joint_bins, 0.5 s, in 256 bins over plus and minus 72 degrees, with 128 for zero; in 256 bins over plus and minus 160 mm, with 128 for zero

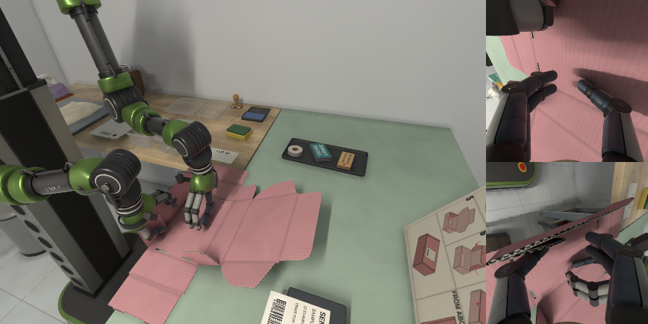R joints -17 -4 104 -1 -102 -71, 422 -36 54, 1 62 -78, 5 78 62, 54, tips 0 -36 146, 12 35 146, -12 35 146. L joints -21 9 87 -7 -92 -69, 512 -7 31, 9 -57 -82, 7 82 -56, 30, tips 0 24 145, 12 -23 146, -12 -23 146. Torso joints 701. Base. Camera 818 -402 588, -31 74 -59, 93 36 -4

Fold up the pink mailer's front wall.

140 130 127 131 132 119 111 128 128 128 128 128 128 128 128 128 128 128 128 128 128 128 96 128 129 128 128 128 128 128 128 128 128 128 128 128
